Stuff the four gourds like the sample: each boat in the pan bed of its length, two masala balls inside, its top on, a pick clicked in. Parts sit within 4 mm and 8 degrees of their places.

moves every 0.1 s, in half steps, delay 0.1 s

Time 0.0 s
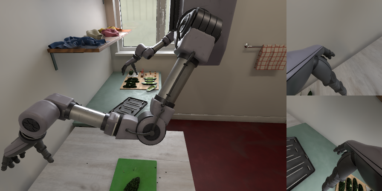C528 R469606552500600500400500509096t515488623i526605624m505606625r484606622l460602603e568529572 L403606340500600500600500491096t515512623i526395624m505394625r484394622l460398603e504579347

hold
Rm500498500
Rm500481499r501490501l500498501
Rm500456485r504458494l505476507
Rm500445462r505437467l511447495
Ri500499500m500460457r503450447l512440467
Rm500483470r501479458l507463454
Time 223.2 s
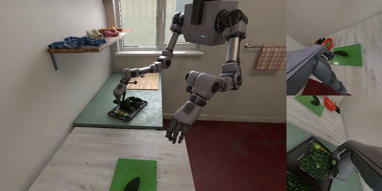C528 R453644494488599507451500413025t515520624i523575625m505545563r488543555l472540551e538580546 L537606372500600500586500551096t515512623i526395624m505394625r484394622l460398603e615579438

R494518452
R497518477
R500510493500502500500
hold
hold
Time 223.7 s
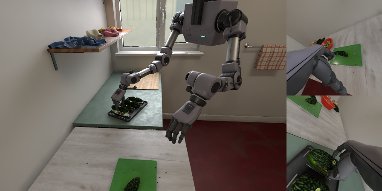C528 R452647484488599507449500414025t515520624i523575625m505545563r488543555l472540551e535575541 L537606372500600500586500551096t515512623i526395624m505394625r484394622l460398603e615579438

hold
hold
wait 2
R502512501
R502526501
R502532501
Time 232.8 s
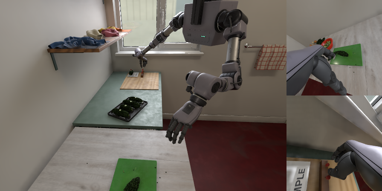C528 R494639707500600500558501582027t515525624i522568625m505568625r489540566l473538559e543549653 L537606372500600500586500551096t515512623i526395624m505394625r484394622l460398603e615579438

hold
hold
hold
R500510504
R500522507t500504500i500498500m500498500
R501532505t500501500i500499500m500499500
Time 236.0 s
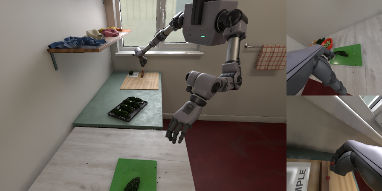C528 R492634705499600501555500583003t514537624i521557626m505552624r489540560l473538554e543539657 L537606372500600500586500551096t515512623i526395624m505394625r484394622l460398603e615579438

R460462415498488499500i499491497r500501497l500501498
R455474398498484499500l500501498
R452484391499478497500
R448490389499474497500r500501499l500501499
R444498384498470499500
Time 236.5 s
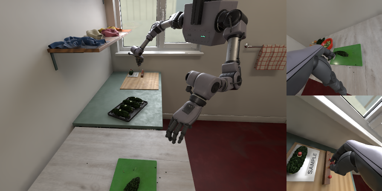C528 R480628680500600501541499591002t514537624i521558626m505551624r488541557l472539552e537530658 L537606372500600500586500551096t515512623i526395624m505394625r484394622l460398603e615579438

R441500382500466500500
R438502378500460500500t503510497i499489496r500502499l500501499
R441502378499458502500
R447502376501454503500
R450502374502450501500
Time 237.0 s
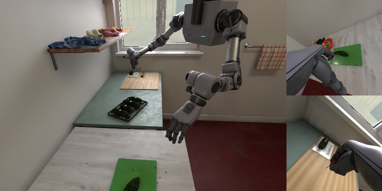C528 R466627649500600501507499600002t515537624i521558626m505551624r488543555l472540551e542562644 L537606372500600500586500551096t515512623i526395624m505394625r484394622l460398603e615579438

R458502369502446501500m500500501
R467502365502444501500
R482502365502440501500
R492502364502438501500
R502502370501436503500
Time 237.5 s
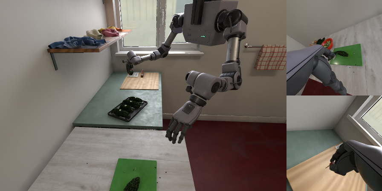C528 R459627615499600503457497590002t515537624i521558626m505551625r488543555l472541551e547582621 L537606372500600500586500551096t515512623i526395624m505394625r484394622l460398603e615579438

R510502375501436503500
R521502381502436501500
R527502386500436500500
R530502392499438502500
R532502398499438502500
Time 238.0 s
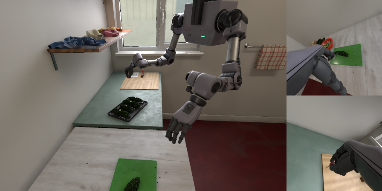C528 R464628584497600503415496553002t515537624i521558626m505551625r488543555l472541551e560592604 L537606372500600500586500551096t515512623i526395624m505394625r484394622l460398603e615579438

R532502398499436502500
R531502399499436502500
R529502406499438502500
R529502406499436502500
R528502407497436501500
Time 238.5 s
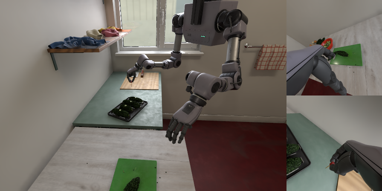C528 R471628559494600501400494499002t515537624i521558626m505551625r488543555l472541551e572595590 L537606372500600500586500551096t515512623i526395624m505394625r484394622l460398603e615579438

R528502407497436501500
R525504412497438501500
R525506417497440501500
R521506426497446501500
R519508439498454499500
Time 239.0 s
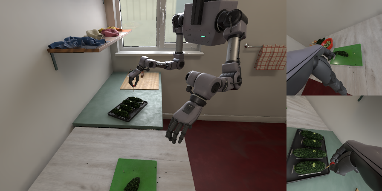C528 R478629537493600498415493448002t515537624i521558626m505551625r488543555l472541551e575595580 L537606372500600500586500551096t515512623i526395624m505394625r484394622l460398603e615579438

R513514459498468499500
R507518476498484499500
R505516489498492499500t502507498i499490496m500501500
Rt502506498i499491497
R500500500
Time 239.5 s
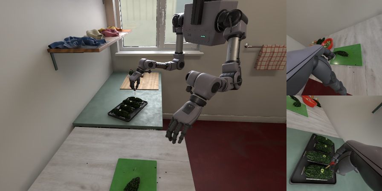C528 R480632530494600496424493435003t515537624i521557626m505551624r488543555l472541551e574595577 L537606372500600500586500551096t515512623i526395624m505394625r484394622l460398603e615579438

Rr500499501
Rm500501500
hold
hold
R500512500500500493500
R498522499500500488500
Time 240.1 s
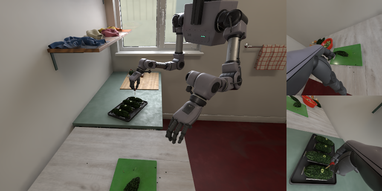C528 R480632530496600496424494435004t515536624i521557626m505553624r488543556l472541551e574595578 L537606372500600500586500551096t515512623i526395624m505394625r484394622l460398603e615579438

R497526501502500489500
R497520501502500492500
R500518500
R500514500
hold
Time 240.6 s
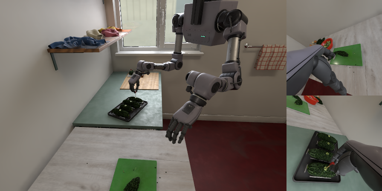C528 R480638531502600497424500435004t515536624i521557626m505553624r488543556l472541551e571595578 L537606372500600500586500551096t515512623i526395624m505394625r484394622l460398603e615579438

Rt502508498r500500499
R500500500
Ri499491497m500499500
R500502500
R500510500
R500520500t503509497
R500528500
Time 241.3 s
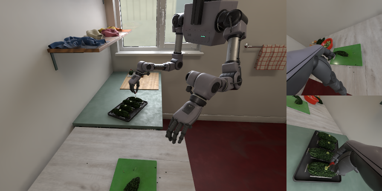C528 R480639531502600497424500435003t515536624i521557626m505552624r488542555l472541551e571595578 L537606372500600500586500551096t515512623i526395624m505394625r484394622l460398603e615579438

R500528500
R500524500
R500518500
R500514500
R500512500
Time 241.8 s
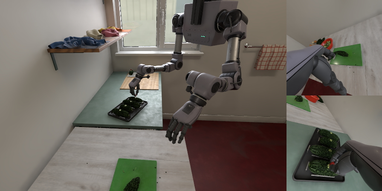C528 R480646531502600497424500435003t515536624i521557626m505552624r488542555l472541551e571595579 L537606372500600500586500551096t515512623i526395624m505394625r484394622l460398603e615579438

R500510500
R500510500
Rt501508498
hold
Rt502509497i499489496
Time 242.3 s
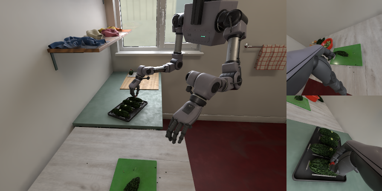C528 R480647530502600497424500435003t515536624i521557626m505552624r488542555l472541551e571595579 L537606372500600500586500551096t515512623i526395624m505394625r484394622l460398603e615579438

Rt502510497i499490496
Rt502507498i499492497
Rt501502499i500498499
Rt500499500i500501500
Rm500501500
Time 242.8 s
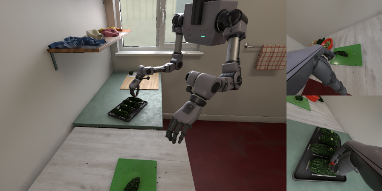C528 R480648531502600497424500435004t515536624i521558626m505552624r488542555l472541551e571595579 L537606372500600500586500551096t515512623i526395624m505394625r484394622l460398603e615579438

Rt500499500i500501500m500502500
Rt500499500i500501500
Rt500497500i500503500m500504500
Rt500494500i501506500m500509501r500499503l500499502
Rt500493500i501507500m500510501r500498506l501498505
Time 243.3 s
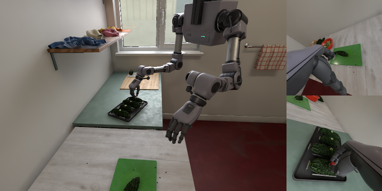C528 R480648531502600497424500435010t514533624i522561626m505556624r488542556l472540551e571595579 L537606372500600500586500551096t515512623i526395624m505394625r484394622l460398603e615579438

Rt500496500i500504499r500497507l501497505
Rm500504500r500499506l500498505
Rr500500504l500499504
R500498500r500500503l500500503
R500486500r500500502
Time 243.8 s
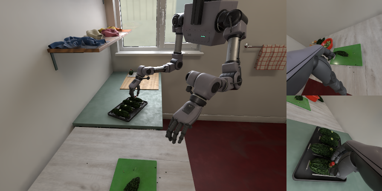C528 R480648531502600497424500435023t514528624i522566625m505565625r489540564l473537558e571595579 L537606372500600500586500551096t515512623i526395624m505394625r484394622l460398603e615579438

R500474500
R500472500
R498478496
R485490486503500502500
R473500474507500504500
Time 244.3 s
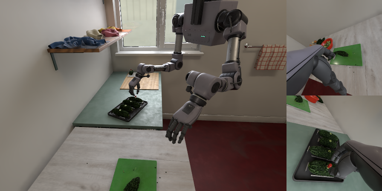C528 R479642530502600497424500435023t514528624i522566625m505565625r489540566l473537559e570595577 L537606372500600500586500551096t515512623i526395624m505394625r484394622l460398603e615579438

R477508479
R491512492
R502516504
R509516505
R512522503t501500500
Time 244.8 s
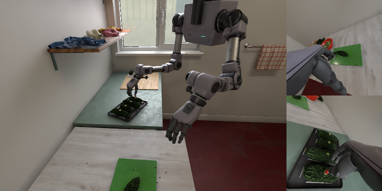C528 R476644527500600500424500435021t515529624i522566625m505565625r489540566l473537559e568595574 L537606372500600500586500551096t515512623i526395624m505394625r484394622l460398603e615579438

R514526504
R514524504t500497501
R511522505t500495502
R506514501t500493503
R501504498t500492503
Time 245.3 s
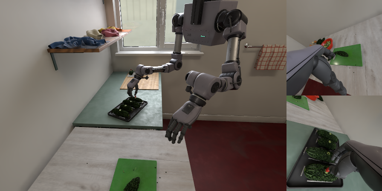C528 R476644528500600500424500435017t515533623i522566625m505565625r489540566l473537559e568595574 L536606372500600500586500551096t515512623i526395624m505394625r484394622l460398603e615579438

R499492497t500492502
R498484499t500494501
R498484499t500498500
Rt500502499
Rt500504499
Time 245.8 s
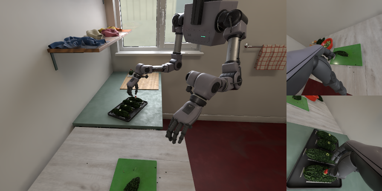C528 R476642527500600500424500435026t515525625i522566625m505565625r489540566l473537559e568595573 L537606372500600500586500551096t515512623i526395624m505394625r484394622l460398603e615579438

R500500500
R501498503t500499500i500502500m500503500
R501484514
R503472530500504500500m500502500
R504474544500514500500
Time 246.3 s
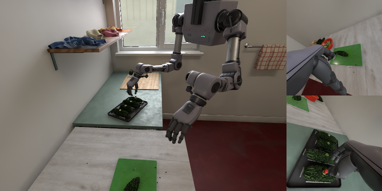C528 R476640529500600500423500436026t515526624i522567625m505568625r489540566l473537559e568595576 L537606372500600500586500551096t515512623i526395624m505394625r484394622l460398603e615579438

R504484554500526500500
R507492572500538500500
R509494590502548501500
R511496605502556501500
R510496611500560500500
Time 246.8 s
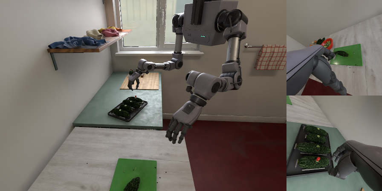C528 R478636547500600500407500462027t515526624i522568625m505568625r489540566l473537559e575595589 L537606372500600500586500551096t515512623i526395624m505394625r484394622l460398603e615579438

R510498614500562500500
R509500613502562501500
R511502609503562499500
R510500611501562498500
R510500614500562500500
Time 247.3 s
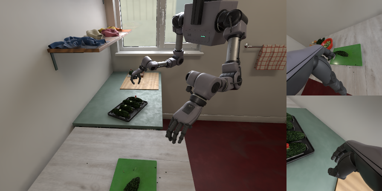C528 R481636576500600499401500517027t515526624i522568625m505568625r489540566l473537559e578590611 L537606372500600500586500551096t515512623i526395624m505394625r484394622l460398603e615579438

R510500611502560501500
R511502612503560499500
R510500611503560499500
R510500614503562499500
R510500614501562498500
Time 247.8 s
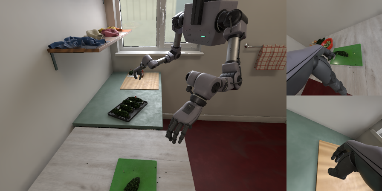C528 R483636605500600500424500565027t515526624i522568625m505568625r489540566l473537559e573580632 L537606372500600500586500551096t515512623i526395624m505394625r484394622l460398603e615579438

R510500614501562498500
R509500613501562498500
R510500611501562498500
R510500611501560498500
R510500614503562499500
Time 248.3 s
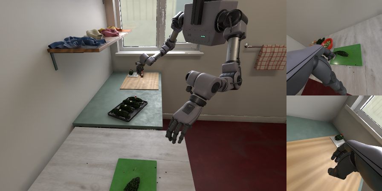C528 R486636634500600499470501595027t515526624i522568625m505568625r489540566l473537559e561559651 L537606372500600500586500551096t515512623i526395624m505394625r484394622l460398603e615579438

R512498615501562498500
R511498612500560500500
R510498611500560500500
R510498611501562498500
R510498611501562498500
